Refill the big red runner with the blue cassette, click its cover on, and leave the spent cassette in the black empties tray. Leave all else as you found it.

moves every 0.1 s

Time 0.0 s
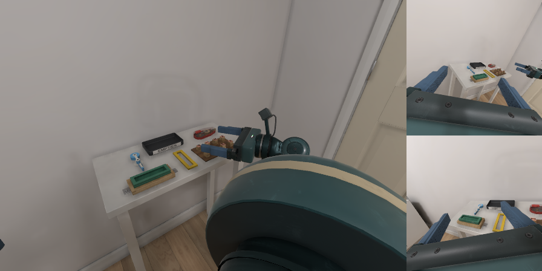C529 R506567367410507543543500590110e579603284 L425554284503507600600496497110e427612187 E442529

hold
hold
B500497499
B501494497
B502491495
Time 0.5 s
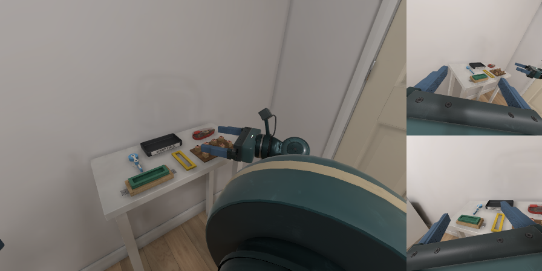C529 R505567367410507543543500590110e579603284 L425554284503507600600496497110e427612186 E442529

B502489494
B502486493
B503483492
B504481490
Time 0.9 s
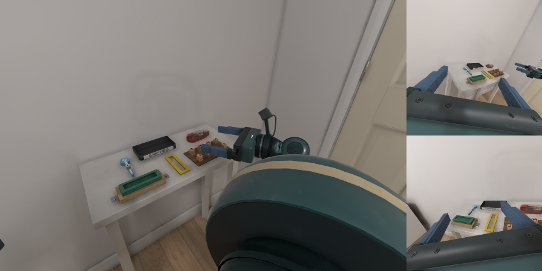C529 R506567367410507543543500590110e579603285 L425554284503506600600496497110e427612187 E442529

B504479489
B504476488
B504474487
B504472485
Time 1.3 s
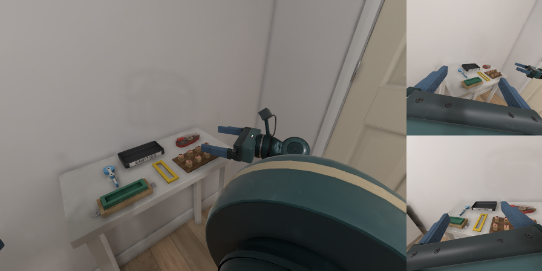C529 R506567367410507543543500590110e578603283 L425554284503507600600496497110e427612185 E442529

B505470484
B505468484
B505467483
B506465482
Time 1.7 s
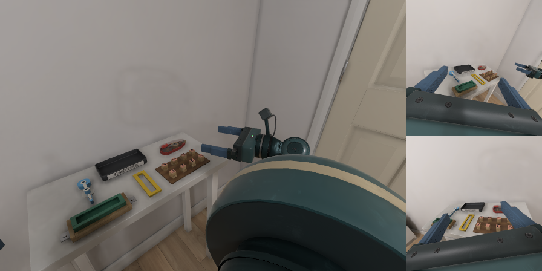C529 R506567367410507543543500590110e578603283 L425554284503507600600496497110e427612184 E442529

B506464482
B506463482
B506462481
B506461480
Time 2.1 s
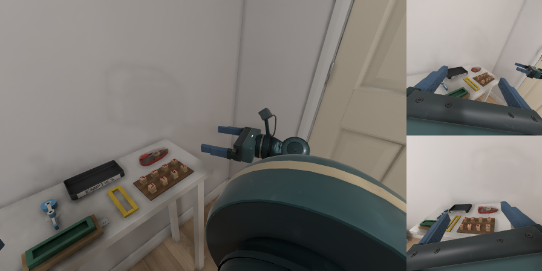C529 R506567367410507543543500590110e578603283 L425554284503507600600496497110e427612184 E442529

B506461480
B506461480
B506461480
B507461480
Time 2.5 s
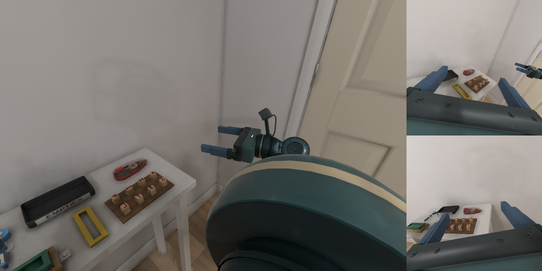C529 R506567367410507543543500590110e578603283 L425554284503507600600496497110e427612184 E442529

B507462480
B506462481
B506463481
B506463481
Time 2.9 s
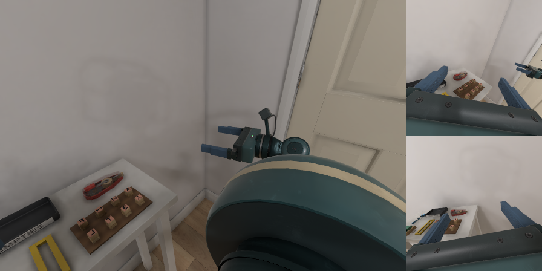C529 R506567367410507543543500590110e578603283 L425554284503507600600496497110e427612184 E442529

B505465482
B505466483
B505468484
B505469484
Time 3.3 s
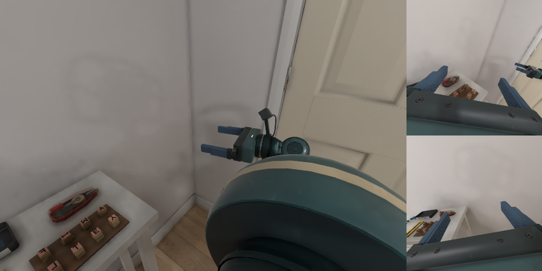C529 R506567367410507543543500590110e579603284 L425554284503507600600496497110e427612187 E442529

B505471485
B505473486
B504476488
B504478489
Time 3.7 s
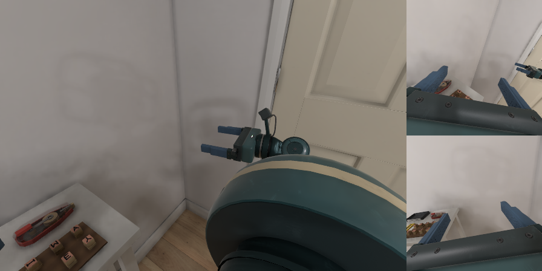C529 R506567367410507543543500590110e578603284 L425554284503507600600496497110e427612185 E442529

B503480490
B503482491
B503485492
B502488493
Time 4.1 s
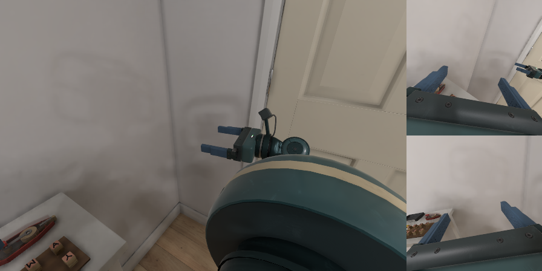C529 R506567367410507543543500590110e579603284 L425554284503507600600496497110e427612186 E442529

B501491495
B501494497
B501496498
hold
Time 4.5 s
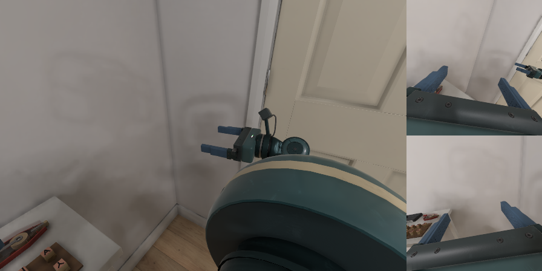C529 R506567367410507543543500590110e579603284 L425554284503507600600496497110e427612186 E442529

hold
hold
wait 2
E503501
E520503
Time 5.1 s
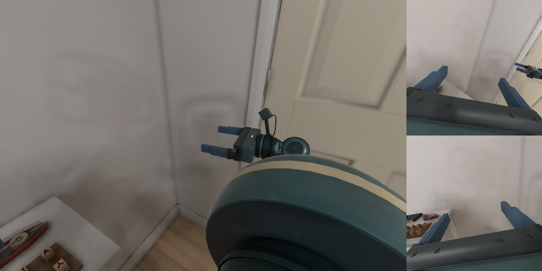C529 R506567367410507543543500590110e579603284 L425554285503507600600496497110e427612187 E442529

E547508
E580513
E610518
E633521
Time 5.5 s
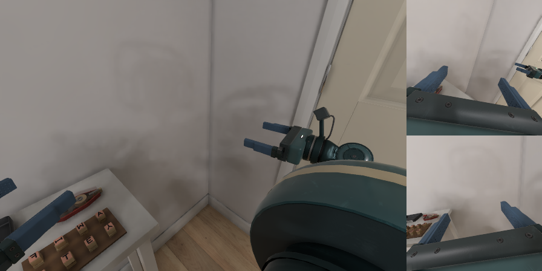C532 R545566360426507567567500574110e592602260 L444553304532507595595496468110e418611210 E459532

E646523
E647524
E636522
E615519
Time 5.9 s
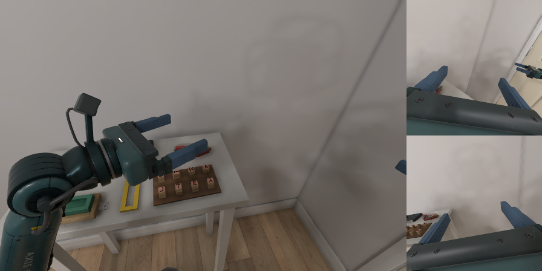C537 R614564309480507598598500520110e592600201 L499551324582507557558496418110e422609264 E495538

E585514
E551508
hold
hold
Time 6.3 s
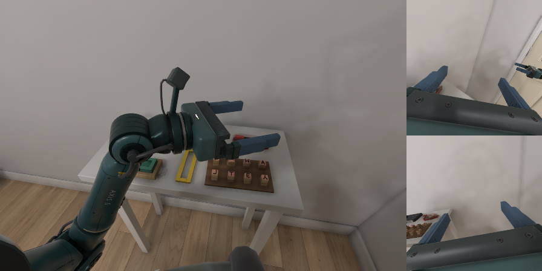C540 R632563273509507599600500491110e579599176 L527550321595507531532496405110e435608286 E512540

hold
hold
hold
hold
R496501504499498500460 L500503503500501502465
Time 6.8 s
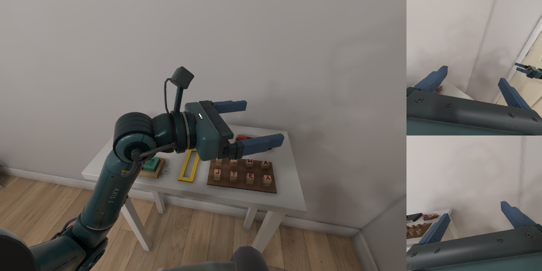C540 R632563272510507599599500490108e579599175 L527550321595507530530496405108e436608286 E512541

R490503510499496499460 L500507506500502504500
R483506519497493498460 L501512512500503508500
R476508526496490497460 L502517517500505511500
R469510532495487497460 L502522521500506514500
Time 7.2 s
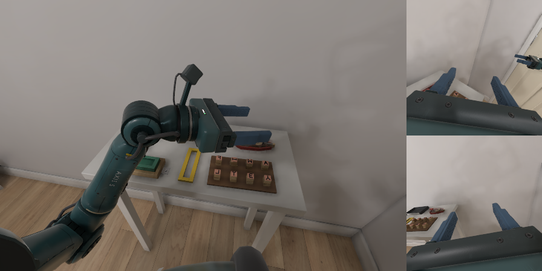C540 R623566282498512599600496503072e583598176 L528557327595520524525500403075e433605292 E512541

R465511536495485496463 L500524523500506516500
R464511538494485496500 L500525524499507517500
R464512538494485496500 L501526525499507517500
R464512537494484496500 L500526525500507517500
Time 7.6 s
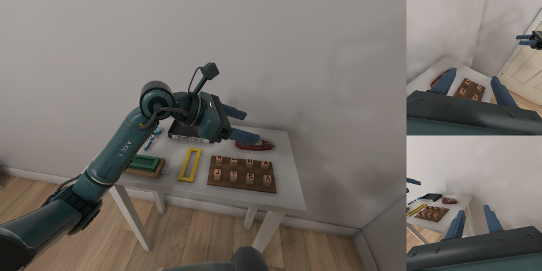C540 R607571298476521595596491526040e596595182 L529568338589544514514504401075e431596302 E512541

R464512537494484496500 L499525524500507517500
R464512537495485496500 L499525524500507517500
R464511537495485496500 L500525525500507517500
R464511537494485496500 L500524525500507517500
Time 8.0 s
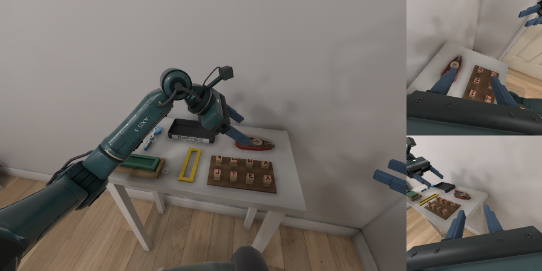C540 R591576315456531584586489549040e613588196 L528579349576565505501506400075e434587310 E512541

R465512536494485496500 L499524525500506517500
R468511534495486496500 L498523523500506516500
R470510532495486496500 L498521522500506515500
R469510532495486497500e501506557 L499521523500506515500
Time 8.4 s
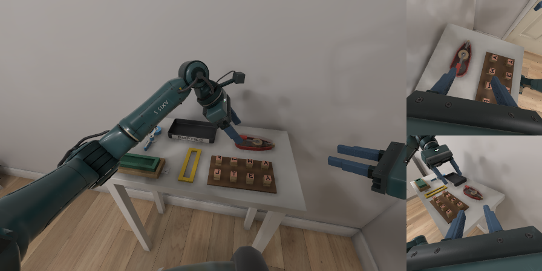C540 R577581329441541570573489567040e625581217 L528589359558582498490505401075e442577317 E512541

R467511534494485497500e489515562 L499523525500506516500
R465511536494485496500 L498522524500506516500
R464511536495485496500 L498518521500505514500
R464511535495484496500 L498514515500504510500
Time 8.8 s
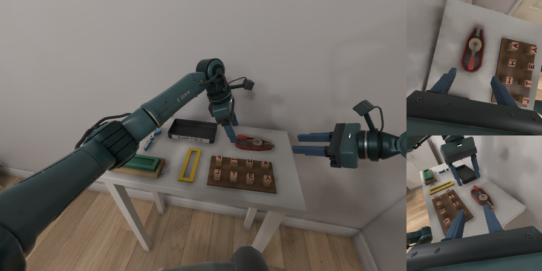C540 R562587345430550551555492583040e618586245 L527598369538592493481501402075e454567321 E512541

R465511535494484496500 L498509510501503507500
R465510535494485496500 L499504505501501504500
R465510535495485496500 L500501502
R468510532495486496500
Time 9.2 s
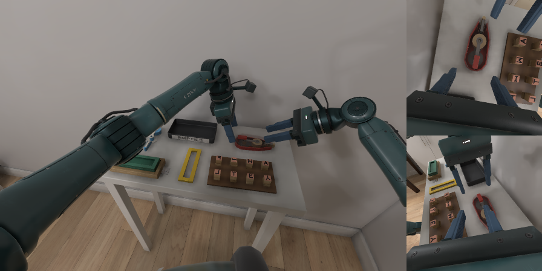C540 R547592360423558529533497594040e604583271 L527600371533594493479500402075e458564321 E512541

R472509528496488496500
R480506521497491497500
R487504513498495498500
R493502507499498499500
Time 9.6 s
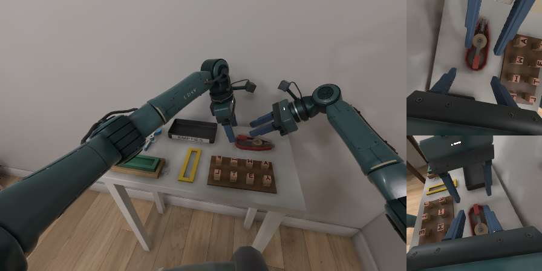C540 R539594368423561517521500598040e592575285 L527600371533594493479500402075e458564321 E512541

hold
hold
hold
R498503500500499500486 L503502499500500500496
R494506501 L505504499500499500500
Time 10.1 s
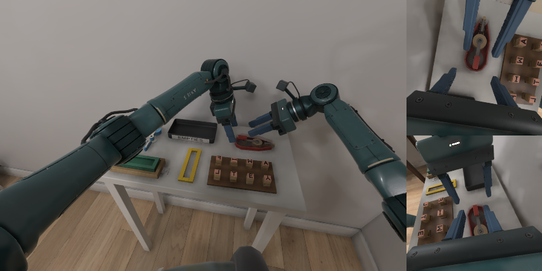C540 R538595368423562516521500598035e590575286 L528600371533594493479500402074e458564321 E512541

R491510502500499500500 L508508498
R491513502500498500500 L510511498501499500500
R493514502 L510513498501499500500
R495512501 L508514498
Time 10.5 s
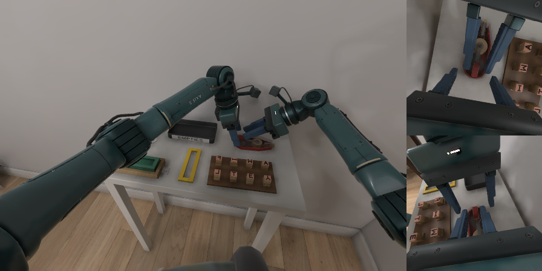C540 R535600369422562514518500598026e587576287 L531604370533594494481501402071e461565320 E512541

R498509500 L505513499500499499500
R499505500500499500474 L501511500500499499460
L499508500500500500460
L500505500500500500460
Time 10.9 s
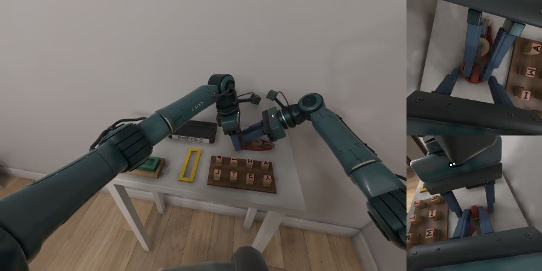C540 R534603369422562514518500598015e586576287 L533609370534594494481501402060e461567320 E512541

L501502500500500500460
L500501500500500500490
L500501500500500500490
L500501500500500500490
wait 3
R500499500 L500504500
R500497500 L500506500
R500494500 L500508500
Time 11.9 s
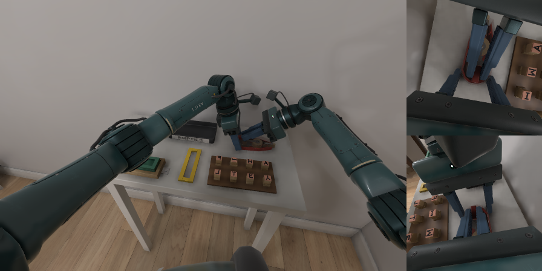C540 R534602369423562514518500598011e586576288 L533609370535594494481501402057e461568320 E512541

R500493501500500500500 L500510500
R501494501
R501493501
R500493501 L499507500
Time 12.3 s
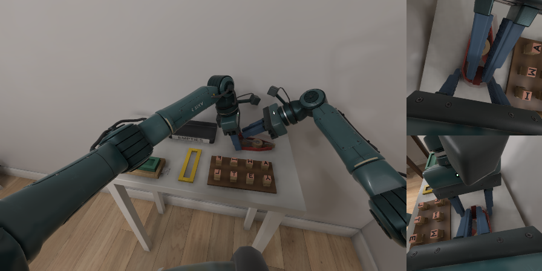C540 R534599369423562514518500598011e586575288 L533610370535593494481501402057e461568320 E512541

R500492501 L499505500
R501494500 L500503500
R501497500 L500501500
Le502503498
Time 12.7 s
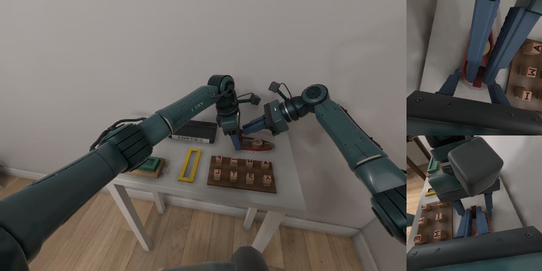C540 R534596369423562514518500598011e587574288 L533609370535594494481501402057e461567320 E512541

hold
hold
R504499499 L500501500500500501514
R511498498
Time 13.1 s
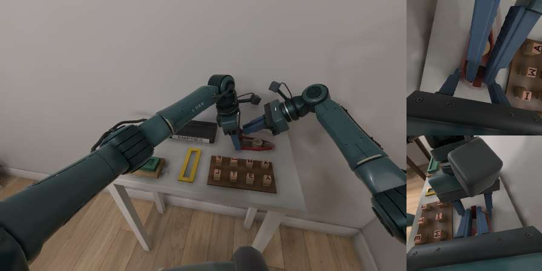C540 R535596369423562514518500598011e587574288 L533609370534594494481501402060e462568319 E512541

R521497496 L500498500
R528495494 L500494500
R533494489 L501489500500499499500
R534494483500500500500 L502485499500498498479
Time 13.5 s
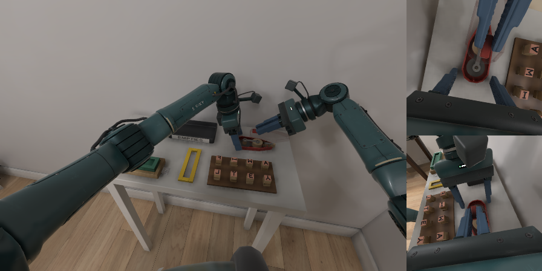C540 R546594366423562514518500598011e594574285 L533607370534594495482501402071e462567320 E512541

R532495476e529505478 L504484499500496496500
R529496472 L507486498500494493500
R524497471 L510490497500492490500
R519497474 L511493497500491488500
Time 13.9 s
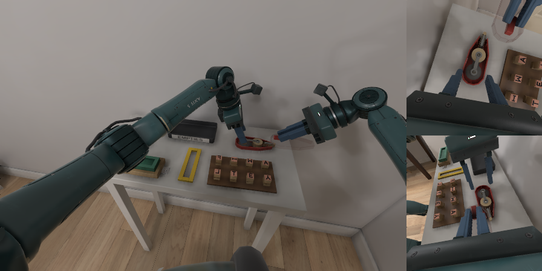C540 R559592355423562515518500598011e606577274 L536601369544590498491503400050e458569320 E512541

R513498481 L512495497500490488500
R508499488 L513496497500489488500
R504500494 L512495497500489487500
L511495497500490487500
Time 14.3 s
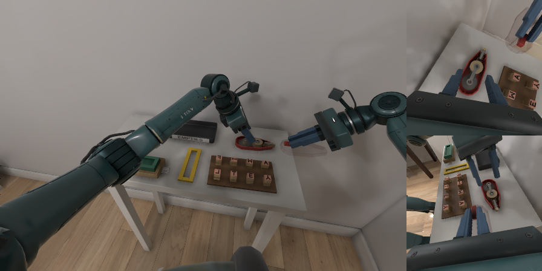C540 R563591348423562514518500598011e610578269 L541598367560580507507503400050e453577317 E512541

L510495498501491489500
L509496498500492491500
L506497498500494493500
L504499499500497496500
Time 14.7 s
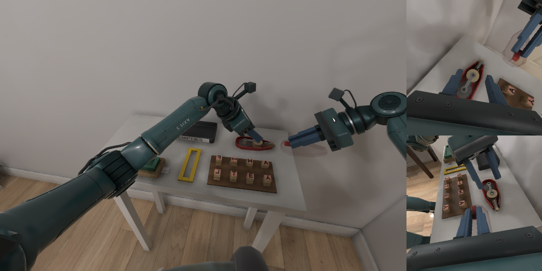C540 R563591348423562514518500598011e610578269 L545596366569571515520501402050e451583314 E512541

L502499500500499498500
hold
hold
hold
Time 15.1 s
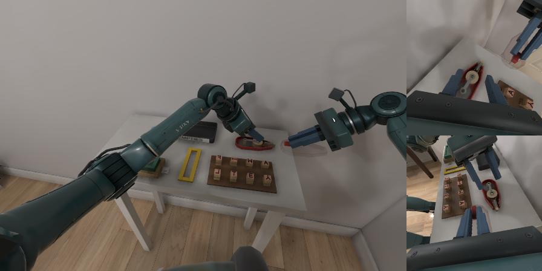C540 R563591348423562514518500598011e610578269 L545596366570569516521501402050e451583313 E512541

L502504500
L505507501
L508511502
L508513502
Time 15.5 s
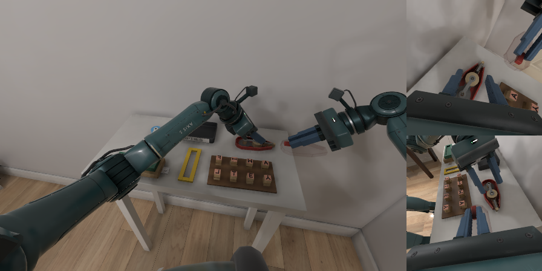C540 R563591348423562514518500598011e610578269 L548600367570569515521501402050e453583313 E512541

L506514501500499500500
L504512500500499500460
L502509500500500500460
L500505501500500500460
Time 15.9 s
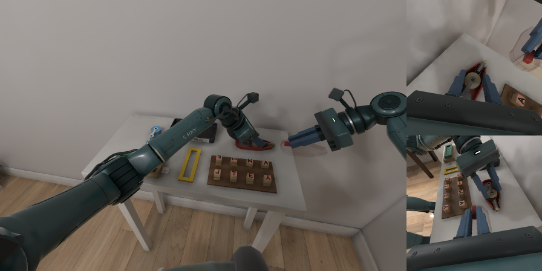C540 R563591348423562514518500598011e610578269 L549604367570569516521501402033e454585312 E512541

L500502500500500500463
L500501500
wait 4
L500498500
L500494500
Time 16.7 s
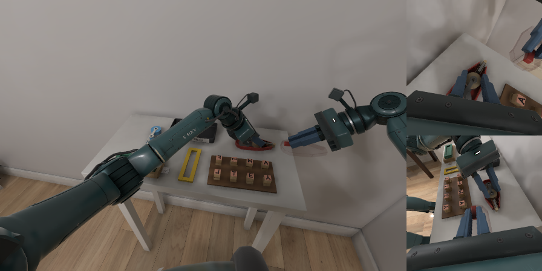C540 R563591348423562514518500598011e610578269 L549604367570569516521501402030e454585312 E512541

L500487500
L499481501e503495503
L497479501
L493479502
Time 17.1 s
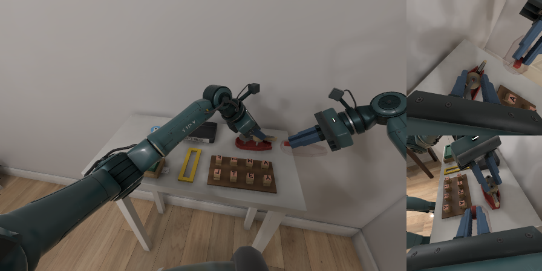C540 R563591348423562514518500598011e610578269 L548596367570569516521501402030e455583313 E512541

L484483506
L475488509
L466494512
L459498514499501500500
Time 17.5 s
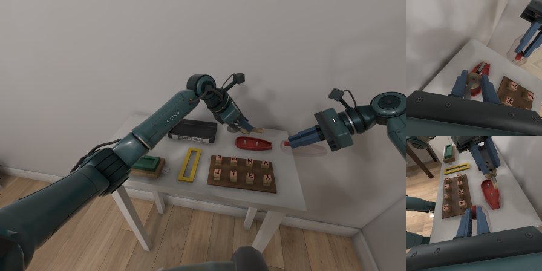C540 R563591348423562514518500598011e610578269 L538592371570569516521501402030e448581315 E512541

L456501515499501500500
L456501516
L456500516
L455500515e479499497
